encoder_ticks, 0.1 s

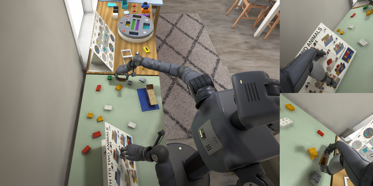R joints -24 46 38 88 56 -57 -10, 365 -648 64, 0 0 -100, 94 -33 0, 42, tips 15 17 124, 23 74 125, 6 75 125, -10 40 59, -21 39 54. L joints 42 10 -57 121 24 -99 37, 421 -61 201, 0 0 -100, -82 57 0, 96, tips 15 12 123, 21 -106 124, 4 -106 125, -13 -107 122, -28 -104 102. Torso joints 741. Base. Camera 533 179 1159, -20 -52 -83, -96 25 8
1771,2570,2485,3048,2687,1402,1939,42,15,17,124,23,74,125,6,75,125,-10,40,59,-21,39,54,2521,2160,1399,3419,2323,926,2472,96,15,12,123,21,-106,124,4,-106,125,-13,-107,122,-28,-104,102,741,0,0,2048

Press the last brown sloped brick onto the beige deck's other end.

1678,2527,2556,3188,2694,1359,1956,28,16,36,121,22,64,124,6,67,123,-9,41,57,-20,39,53,2521,2160,1399,3419,2322,926,2472,96,15,12,123,21,-106,124,4,-106,125,-13,-107,122,-28,-104,102,741,0,0,2048
